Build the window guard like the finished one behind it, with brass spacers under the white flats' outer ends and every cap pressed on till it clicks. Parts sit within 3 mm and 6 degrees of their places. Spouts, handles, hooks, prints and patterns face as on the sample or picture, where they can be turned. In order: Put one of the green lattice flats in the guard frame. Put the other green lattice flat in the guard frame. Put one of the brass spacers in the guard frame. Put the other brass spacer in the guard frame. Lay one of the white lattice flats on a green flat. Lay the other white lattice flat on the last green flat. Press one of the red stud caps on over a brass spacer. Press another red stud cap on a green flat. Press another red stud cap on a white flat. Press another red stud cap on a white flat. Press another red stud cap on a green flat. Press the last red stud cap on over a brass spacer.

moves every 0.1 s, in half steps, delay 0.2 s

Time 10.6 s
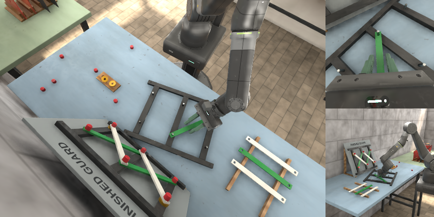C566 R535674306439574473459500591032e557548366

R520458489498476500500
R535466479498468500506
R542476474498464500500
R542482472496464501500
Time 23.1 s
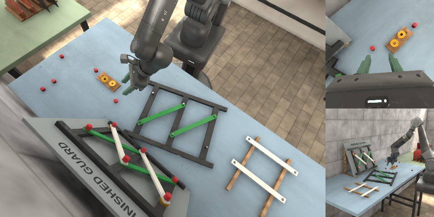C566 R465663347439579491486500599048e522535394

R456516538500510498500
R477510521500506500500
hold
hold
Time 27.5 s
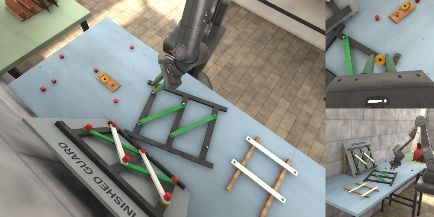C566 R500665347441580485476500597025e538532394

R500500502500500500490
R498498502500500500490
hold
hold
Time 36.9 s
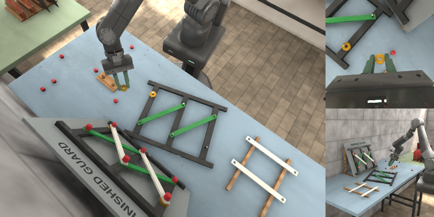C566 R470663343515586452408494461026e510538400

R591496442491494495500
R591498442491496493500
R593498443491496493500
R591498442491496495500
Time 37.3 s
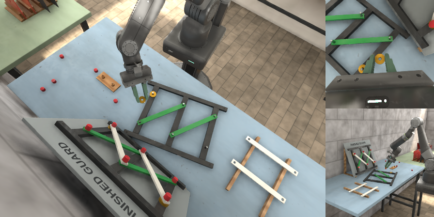C566 R490663330520582447409496458026e517536395

R591498442491496495500
R591498442491496493500
R591498442491496493500
R591498442491496493500
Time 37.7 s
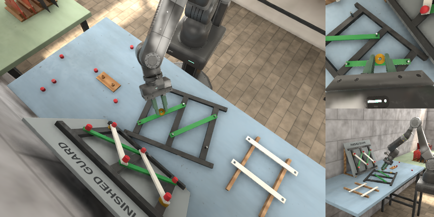C566 R510663316525578442410497456026e525536390

R591496442491496493500
R591496442491496493500
R591500442491496493500
R587506446491496495500
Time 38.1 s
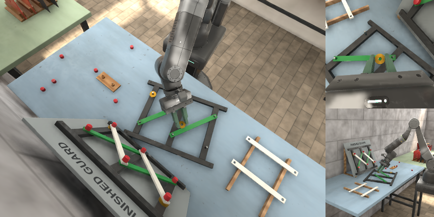C566 R530662303531573439411499454026e532538383

R571510454493496495500
R555514465495496495500
R529508482
R508502497
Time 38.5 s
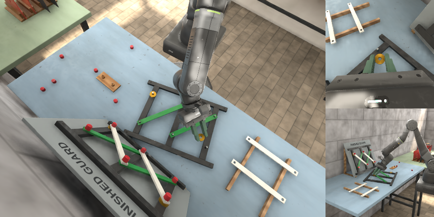C566 R547665292536568436413500451026e538542375

hold
hold
hold
hold
R497498504
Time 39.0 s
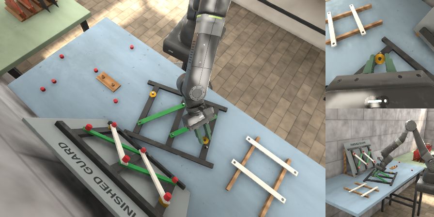C566 R550666290537567435413500451026e539543373

R495498503
hold
hold
hold
R510500485504500503500
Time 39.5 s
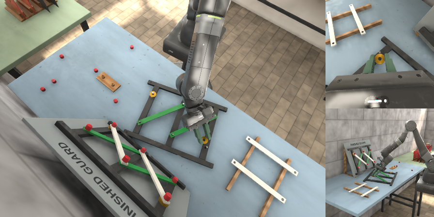C566 R549666290537567435413500451026e539543373

R518502470507500505500
R518504472507500507500
R510504485
R503508496
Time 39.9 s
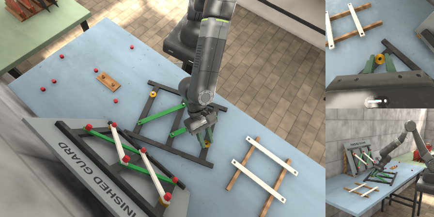C566 R551666286535570438413500450026e542544371

R500516500
R500524502500500500500
R500528502
R500518502
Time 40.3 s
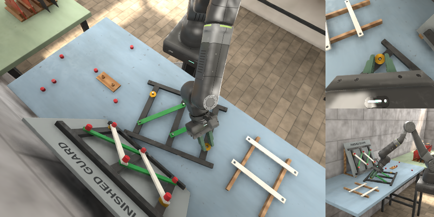C566 R552669285534571439413499451026e543546369

hold
hold
hold
R500498502500500500516
hold
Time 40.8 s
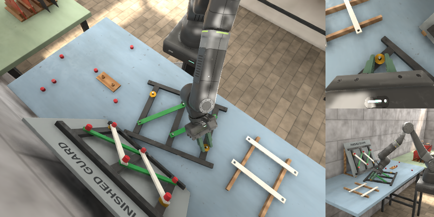C566 R552673285534571439413499451026e542548366

hold
hold
R500496502
R502476500
R511456495500498500496
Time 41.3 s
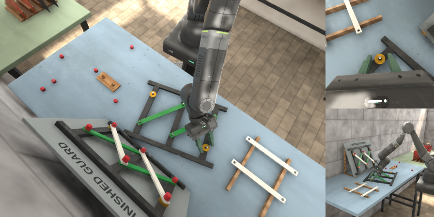C566 R552673285534571439413499451042e542548366

R537454481500490500500
R562462462498486500500
R578476450498484498500
R584486449500482498500
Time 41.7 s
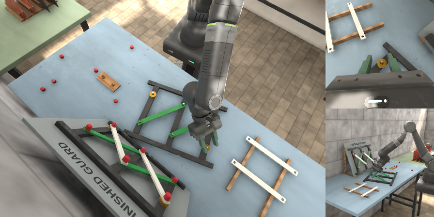C566 R556666282536571440415499448042e545545369

R582492447500482500500
R582496449498484500500
R582500449498484498500
R582502449498484498500
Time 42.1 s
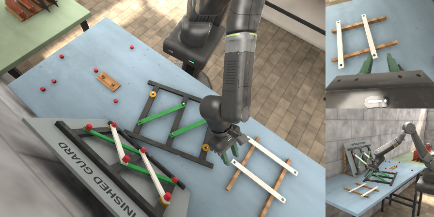C566 R573662271544571445422500437038e554549364

R580506449498484500500
R577510452500484500500
R564516463500486498500
R544518474498490498500
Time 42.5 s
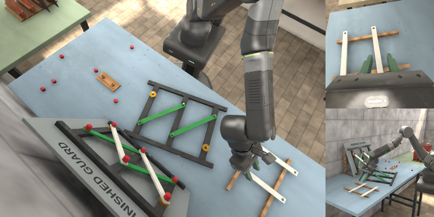C566 R591664259551571451430500428038e562557357

R522510487
hold
hold
R499498504500500500500
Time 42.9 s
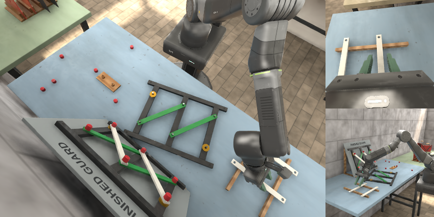C566 R602667252555570455436500423038e567565351

R500498502
hold
R500500502
R504512499
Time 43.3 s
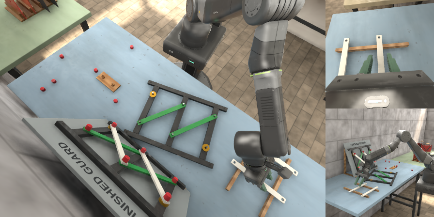C566 R602667252555570455436500423038e567565351

R507522493
R507524495
R502520500
R500510502
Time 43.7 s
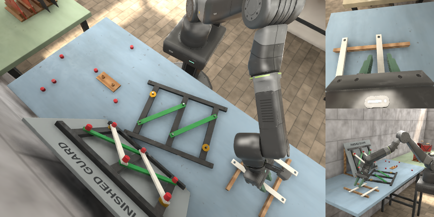C566 R603670251555570455436500423038e567567349

hold
hold
R499498504500500500462
hold
hold
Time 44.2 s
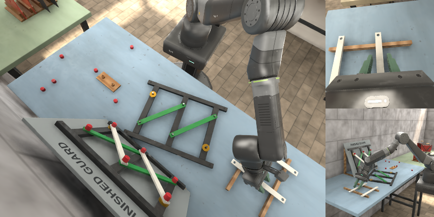C566 R603673251555570455436500423038e568569348

hold
hold
hold
hold
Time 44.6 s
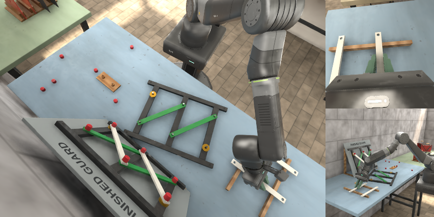C566 R603673251555570455436500423018e568569348

hold
R495472505
R486450514498504500500
R462448539498510500500
R439462562500516500500
R425474570500518500500
R425486574500518500500
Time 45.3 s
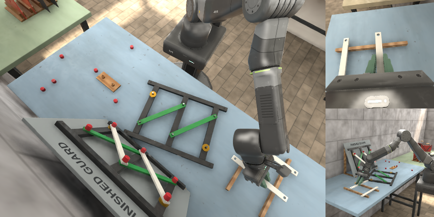C566 R600666254553570452434500425018e566562353

R425494574500518500500
R425496574500516500500
R423498576500516500500
R423498576500518500500
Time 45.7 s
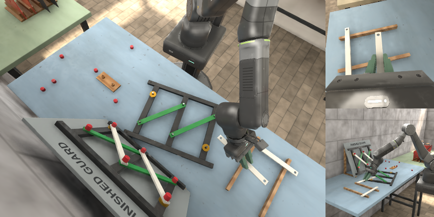C566 R583662270546570445424500435018e558550364

R423500576502518500500
R423502576502518500500
R423506576502518500500
R427512572502516500500
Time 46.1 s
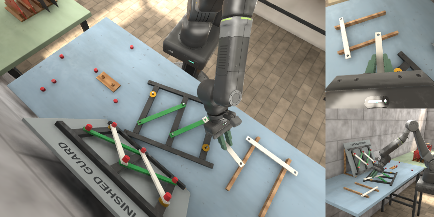C566 R567662286539570439416500446018e550542373

R439518560500514500500
R455520544500510500500
R477512523502506500500
hold
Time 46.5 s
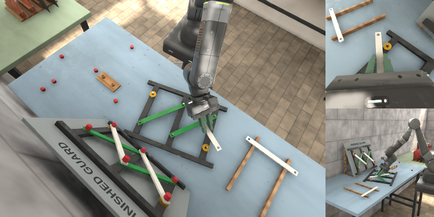C566 R551665301531570435410500457018e542539380

R500500502
hold
R500498502
R500498502
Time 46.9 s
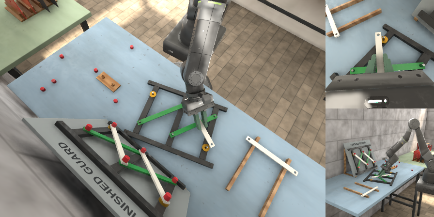C566 R548667304529571435409500459018e540539380

R488498496
R479500493498500502500
R481502493
R490504497
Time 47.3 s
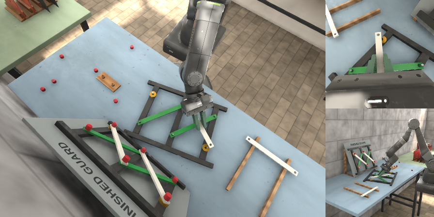C566 R546667303529571435409500459018e539539379

R496510499
R500516502
R500520502
R500520502
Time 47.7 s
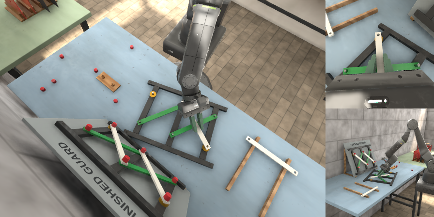C566 R544669302528570435409499459018e537540378

R500512502
hold
hold
hold
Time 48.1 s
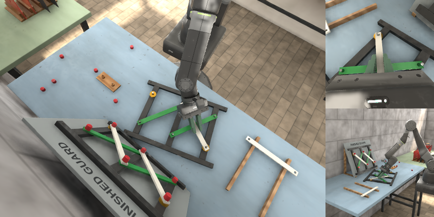C566 R544672302528570435409499459018e536543374

R500498502500500500514
hold
hold
R501498504
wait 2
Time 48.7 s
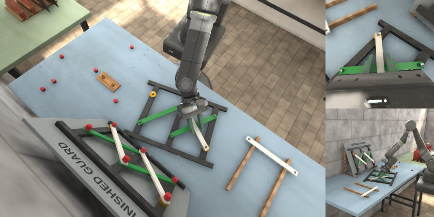C566 R544672302529570435409499459032e536543374

R504486499
R515464496500496500500
R540452490500492500506
R572458478502486500500
